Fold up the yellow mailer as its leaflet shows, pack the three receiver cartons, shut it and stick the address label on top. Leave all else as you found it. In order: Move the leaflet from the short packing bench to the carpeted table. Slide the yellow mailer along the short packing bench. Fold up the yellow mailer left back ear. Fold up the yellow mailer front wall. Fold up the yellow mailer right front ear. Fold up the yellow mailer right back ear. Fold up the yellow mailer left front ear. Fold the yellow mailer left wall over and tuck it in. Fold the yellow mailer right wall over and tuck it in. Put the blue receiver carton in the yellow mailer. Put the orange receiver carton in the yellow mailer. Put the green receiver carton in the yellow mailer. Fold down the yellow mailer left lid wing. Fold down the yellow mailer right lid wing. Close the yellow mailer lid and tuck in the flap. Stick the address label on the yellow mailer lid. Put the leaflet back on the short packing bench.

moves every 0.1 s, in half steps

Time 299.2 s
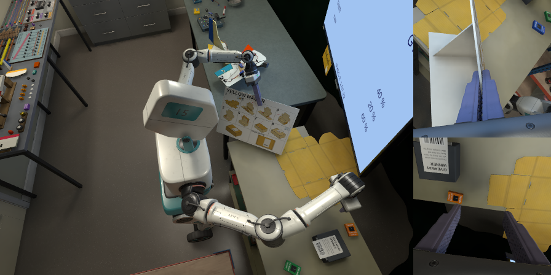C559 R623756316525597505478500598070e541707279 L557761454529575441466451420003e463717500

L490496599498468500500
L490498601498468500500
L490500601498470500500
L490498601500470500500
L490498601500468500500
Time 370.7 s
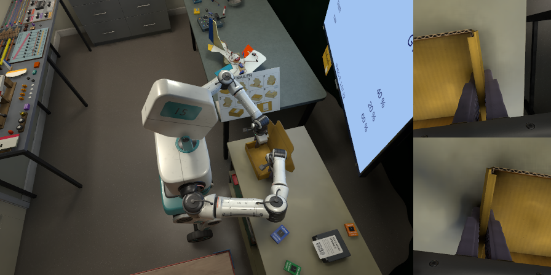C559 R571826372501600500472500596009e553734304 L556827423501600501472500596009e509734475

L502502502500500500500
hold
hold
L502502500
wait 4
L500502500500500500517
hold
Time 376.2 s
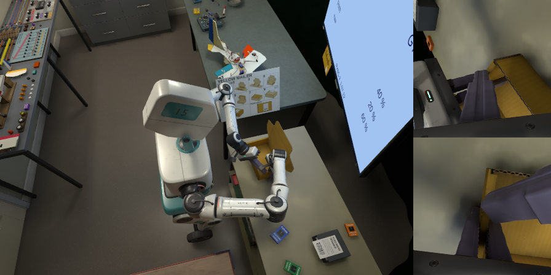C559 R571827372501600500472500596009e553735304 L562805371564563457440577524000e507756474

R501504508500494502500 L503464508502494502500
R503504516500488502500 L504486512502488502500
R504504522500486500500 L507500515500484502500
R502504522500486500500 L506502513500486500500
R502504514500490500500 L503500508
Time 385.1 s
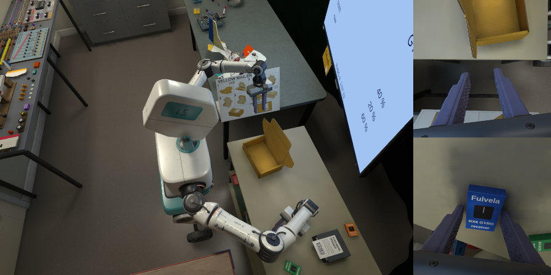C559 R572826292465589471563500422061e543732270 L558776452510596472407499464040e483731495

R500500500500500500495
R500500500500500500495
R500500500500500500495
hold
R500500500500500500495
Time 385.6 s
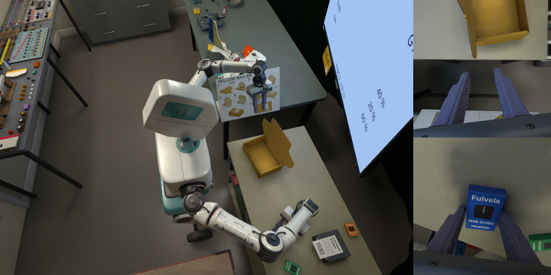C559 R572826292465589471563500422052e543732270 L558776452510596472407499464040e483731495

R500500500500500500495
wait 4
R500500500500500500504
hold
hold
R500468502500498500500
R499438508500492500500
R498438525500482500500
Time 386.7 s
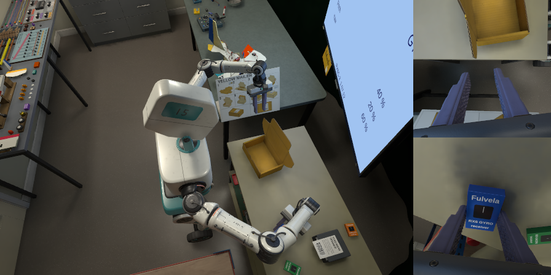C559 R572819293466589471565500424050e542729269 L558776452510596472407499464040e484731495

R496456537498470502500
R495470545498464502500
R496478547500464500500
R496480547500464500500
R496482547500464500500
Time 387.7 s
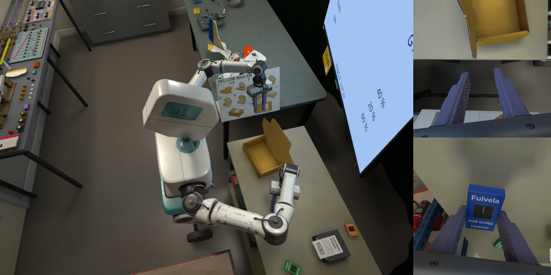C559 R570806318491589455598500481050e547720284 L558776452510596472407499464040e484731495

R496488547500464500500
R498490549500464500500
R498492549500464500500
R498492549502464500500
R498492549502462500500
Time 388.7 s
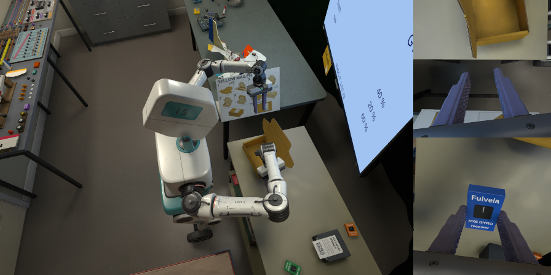C559 R569801345522589460587500549050e550716302 L558776452510596472407499464040e483731496

R498492549500462500500
R496492549502462500500
R496492551502464500500
R499494553500464500500
R499494553500464500500
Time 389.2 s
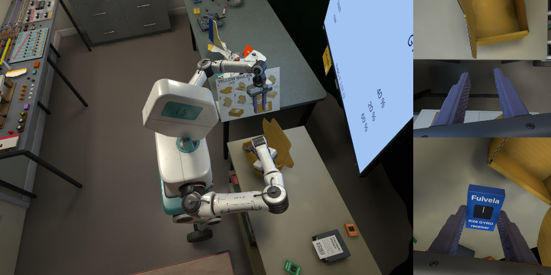C559 R569799359535589471564500576050e550714308 L558776452510596472407499464040e483731496

R496494551500464500500e496490523
R494494552500462500500e495488521
R496496551502462500500
R496498551502462500500
R496502549500464500500
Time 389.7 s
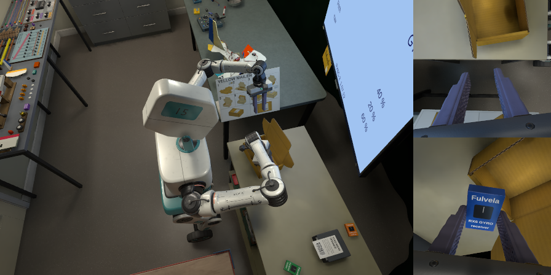C559 R568798374543589485534500594050e549713314 L558776452510596472407499464040e483731496

R494504550500464500500
R496504551500462500500
R496504551500462502500
R494504552500464502500
R494504550502464500500
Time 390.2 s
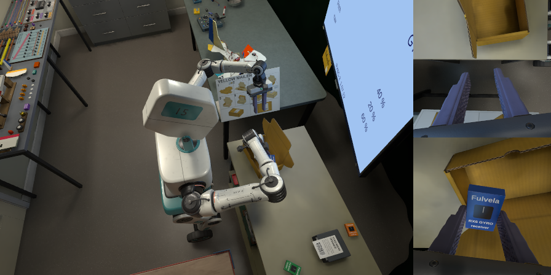C559 R567799388545589500499500600050e549714318 L558776452510596472407499464040e483731496

R496504549502464500500
R494504550500462500500
R494504550500462500500
R493504546502466500500
R497502529502480500500
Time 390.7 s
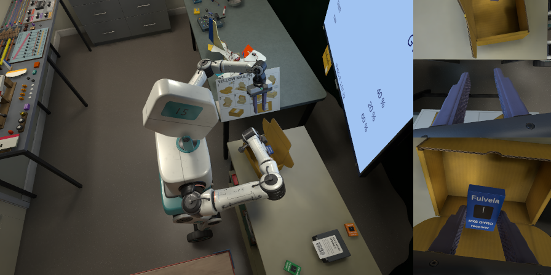C559 R565800401542589516465500594050e549716320 L558776453510596472407499464040e483731496

hold
hold
R500500498500500500500
R500504500
R500528500
R500554500
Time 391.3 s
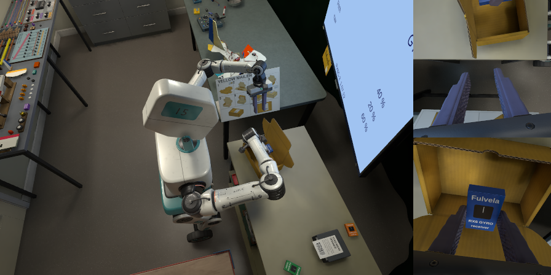C559 R565803402542589517462500593050e550718321 L558776452510596472407499464040e483731496

R502564500
R502564500
R498564500
R498562500
R500544500
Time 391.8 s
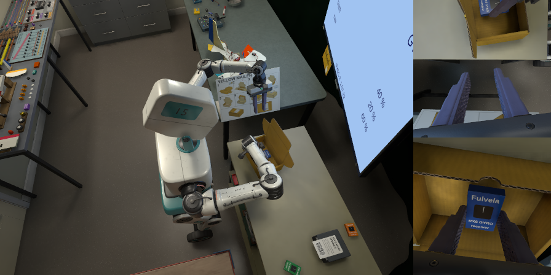C559 R565820402542589517462500593050e551728324 L558776452510596472407499464040e483731496

R500524500
R500516500
R500514500500500500511
R500508500
hold
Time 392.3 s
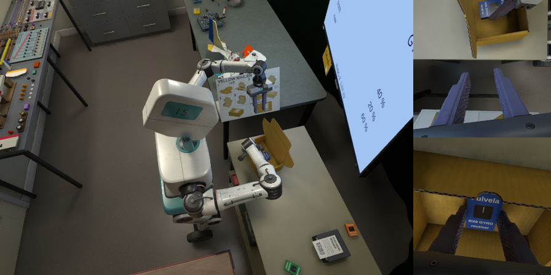C559 R565825402542589517462500593050e551731325 L558776452510596472407499464040e483731496

hold
hold
hold
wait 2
R500452500
R500406500
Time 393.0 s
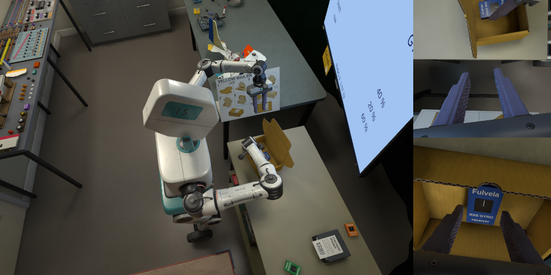C559 R565818402542589518462499593061e551729324 L558776453510596472407499464040e483731496

R501394494502508500500
R502410488506518501503e494446479
R503438483509526503500e495462483
R503466479511532504505
R502482477512536502500
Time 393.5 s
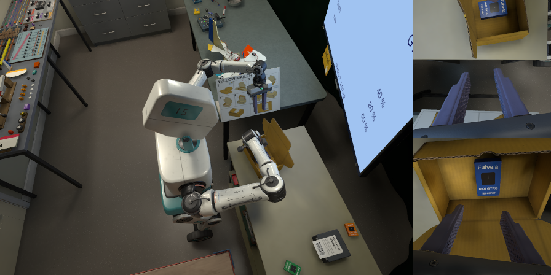C559 R566800398544589515484492598065e550717318 L558776452510596472407499464040e483731496

R502486475514536502506
R502488475514536502500
R502488475512536502500
R504488477513536504500
R502488477513536504503
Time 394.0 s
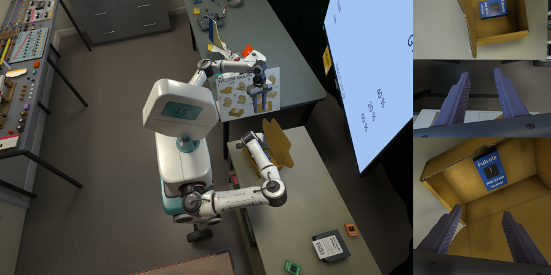C559 R566797392546588511518478596070e550716314 L558776453510596472407499464040e483731496

R502490475512536502500
R502488475512536502500
R506488475514534502500
R508490472514534502503
R513492467514534502500
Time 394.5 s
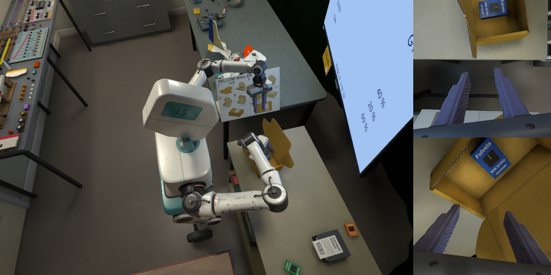C559 R568794384548588507548467581073e550717309 L558776452510596472407499464040e483731496

R517494467514534502500
R524496464516534501500
R528496461518534501500
R528496459518534501500
R528498459516534501503
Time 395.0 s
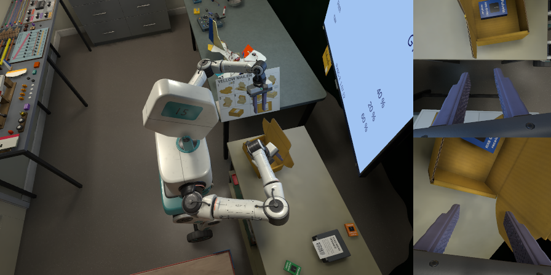C559 R574792374549587506571456555073e550719298 L558776452510596472407499464040e483731496

R532498458516534499500e494500461
R532498458518534499500e493504457
R529496457518534499500e493510455
R529498457518534501500e491510459
R532496458516532501500
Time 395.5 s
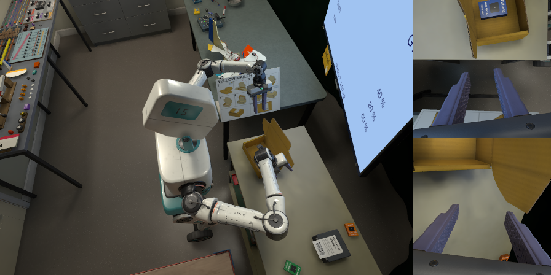C559 R583792362550586504584450521076e548720286 L558776452510596472407499464040e483731496

R532496458516532499500
R530498459518534499503
R530498459518534499500
R530498459518534499500
R530498459518534501500
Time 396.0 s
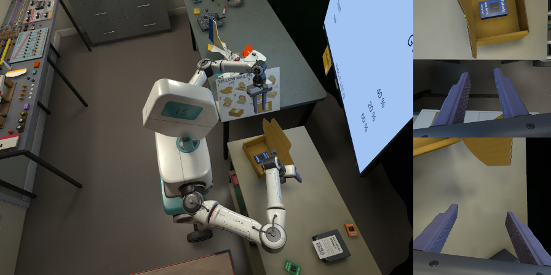C559 R591791350552585503585449485079e545724276 L558776452510596472407499464040e483731496

R530498459518534501500
R531496456516534499500
R531498456516534499500
R529498457518532499500
R531498456518532499503
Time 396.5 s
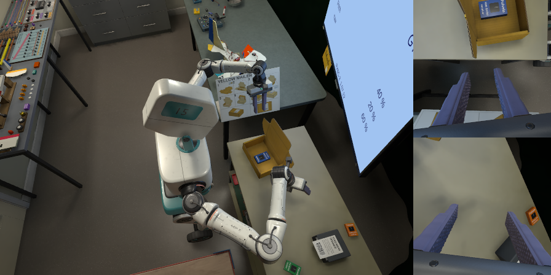C559 R599790338553585501574455451079e541727267 L558776452510596472407499464040e483731496

R535498456518534499500
R541500453518534499500
R548502447518532497500e484504476
R552504445519532495500
R555504442519532495500
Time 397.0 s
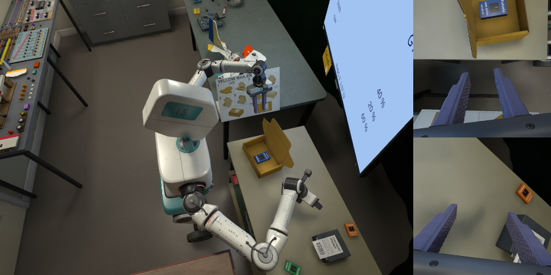C559 R611791324554584499553465423082e537729261 L558776452510596472407499464040e483731496

R559506440519532495500
R559506440519532495500
R559506440519532495500
R559506440519532493500
R559506440519534493500
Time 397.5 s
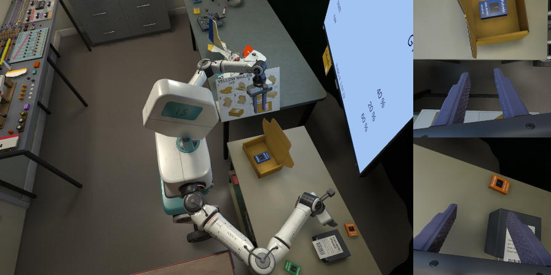C559 R627793307558581497525479405082e534733258 L558776452510596472407499464040e483731496

R557506440519534495500
R557506440519532495500e505506505
R559506440519532493500e508504509
R559506440519532493500
R554506445517530495500
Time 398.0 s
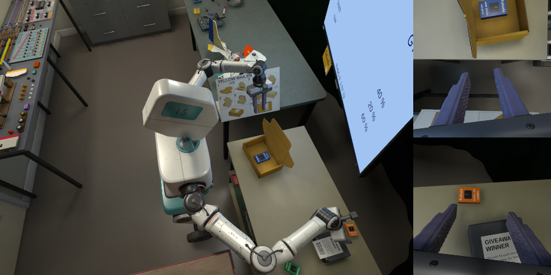C559 R643795291560579494494497400082e536735260 L558776452510596472407499464040e483731496

R533502464510518496500
R510500488502506498500
hold
hold
B500500501
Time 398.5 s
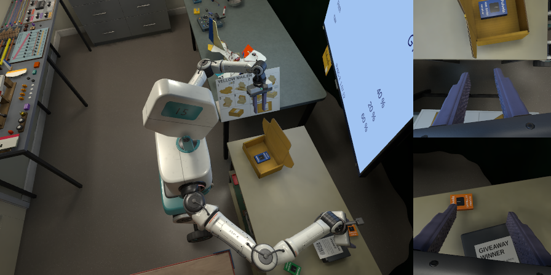C559 R646795288561579493488500401082e537736261 L558776453510596472407499464040e483731496

B500500511
B500500528
R501500506 L498500502 B500500545
L499500504 B500500555
R501500504 L498500502 B500500556
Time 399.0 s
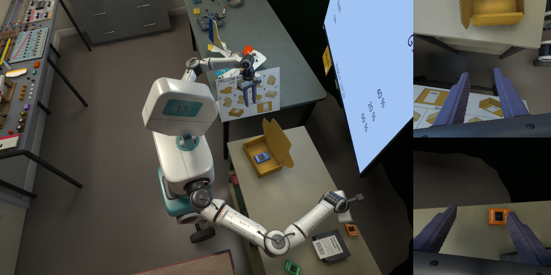C559 R655795317561579501503500400082e549736273 L544776467513596474413499451040e467731499

B500500549
B500500534
R499500496 B500500514
R501500494 L504500497
R501500494
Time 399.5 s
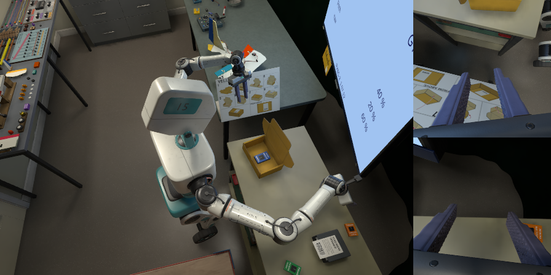C559 R658795333561579506511499401082e558736283 L536776474516596475417499444040e453731500

hold
hold
hold
hold
R507518466
R514536435
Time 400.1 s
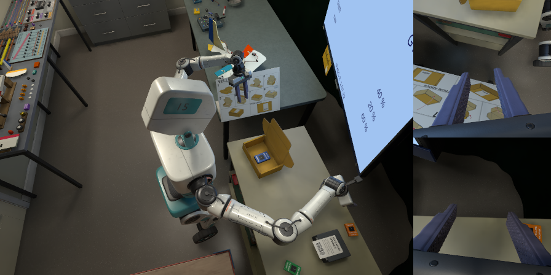C559 R659796331561579506511500401082e557737282 L536776475516596475417499444040e453731500

R517544420
R516544422
R516542422
R516542422
R518542422
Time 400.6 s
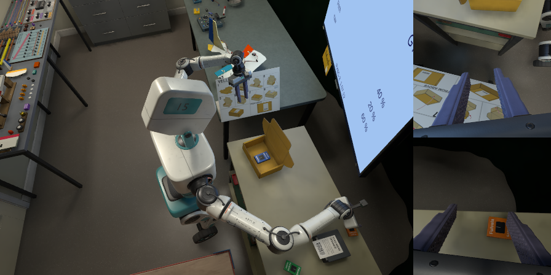C559 R663808309561579506511500401082e554742276 L536776474516596475417499444040e453731500

R517540428
R509524456
hold
hold
hold
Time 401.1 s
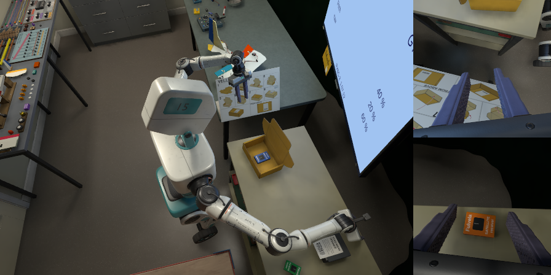C559 R665813299561579506511500401082e553744275 L536776474516596475417499444040e453731500

R500516500500500500497
R500532500500500500494
R500538500
R502536500500500500494
R500536500
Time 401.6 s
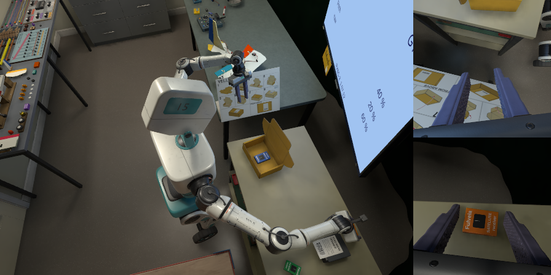C559 R665821299561579506511500401073e554748277 L536776474516596475417499444040e453731500

R500534500
R500522500
hold
hold
R500500500500500500495
hold
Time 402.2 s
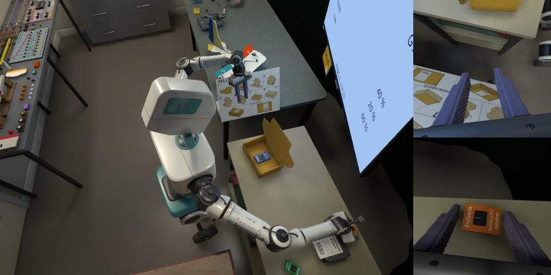C559 R665825299561579506511500401073e554750279 L536776474516596475417499444040e453731500

R500500500500500500495
hold
R500500500500500500495
hold
R500500500500500500495
hold
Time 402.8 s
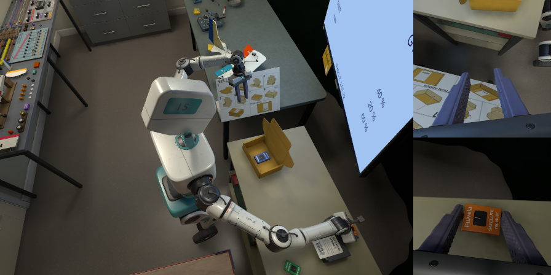C559 R665825299561579506511500401063e554750279 L536776474516596475417499444040e453731500

R500500500500500500495
hold
R500500498500500500495
hold
R500500500500500500495
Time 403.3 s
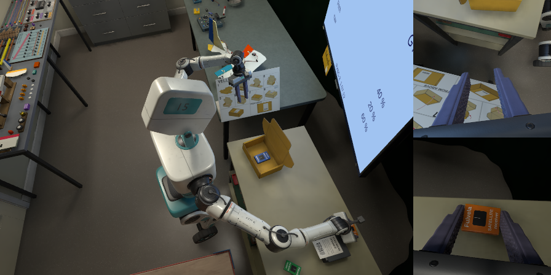C559 R665825299561579507511500401058e554750278 L536776474516596475417499444040e453731500

R500500500500500500504
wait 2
R496468503
R491438508500496500500
R475438520500488500500
R455460536500480500500
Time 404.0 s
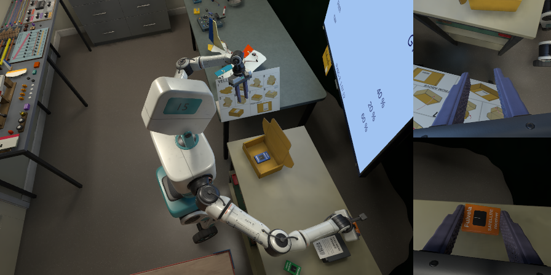C559 R662816301561579509515500401058e552745273 L536776474516596475417499444040e453731500

R437474549500472500500e470476450
R423480561502466500500
R416482567502462502500
R416482567500462502500
R416484567500462502500
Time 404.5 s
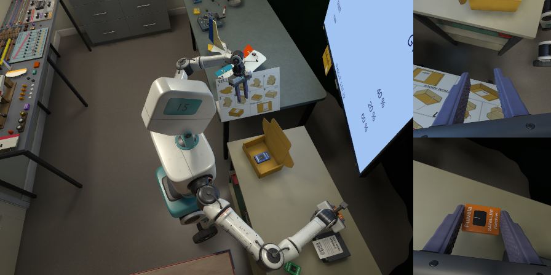C559 R642810317556579527544499410058e542741261 L536776474516596475417499444040e454731500

R414484569502462502500
R412484567502460502500
R412484567500460500500
R414484567500462500500
R416484569500462502500
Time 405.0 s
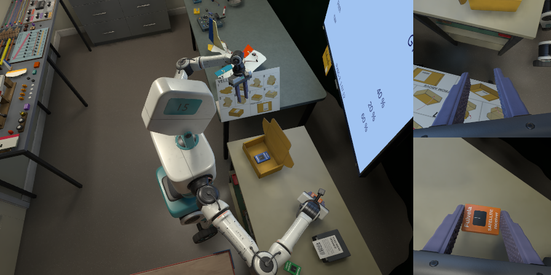C559 R619805335543579544573499431058e536739255 L536776474516596475417499444040e454731500

R417486572500462502500
R417488576500462502500e507496505
R420490578500462502500e514494510
R422490580500462500500
R422490580500464500500
